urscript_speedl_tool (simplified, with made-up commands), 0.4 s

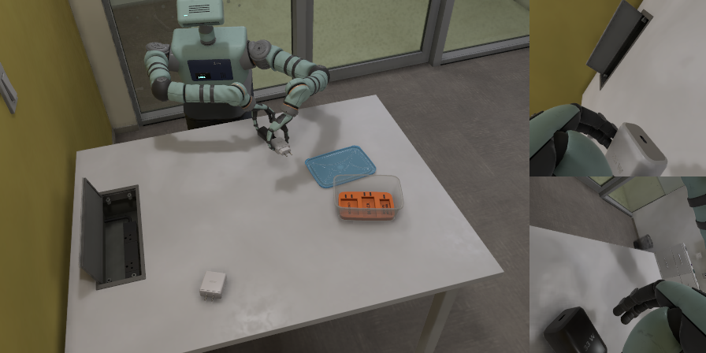R -67 1247 1602, 19 95 -25, 80 0 60, 60, tips 13 3 105, 17 75 105, 3 75 105. L -8 1149 1355, 8 96 -25, 83 7 55, 50, tips 13 -7 105, 17 -69 105, 3 -69 105. Base. Camera 1316, -4 69 72, 100 5 0

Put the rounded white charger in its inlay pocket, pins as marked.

right: speedl(in_tool([0.004, -0.002, 0.044, -0.02, 0.02, 0.01]), a=5)
right: rq_move(68)
right: set_thumb([0.000, 0.000, 0.000])
right: set_index([0.000, 0.000, 0.000])
right: set_middle([0.000, 0.000, 0.000])
left: speedl(in_tool([0.000, 0.000, 0.000, 0.00, 0.00, 0.00]), a=5)
left: rq_move(143)
left: set_thumb([0.000, 0.000, 0.000])
left: set_index([0.000, 0.000, 0.000])
left: set_middle([0.000, 0.000, 0.000])
set_base([0.000, 0.000, 0.000])
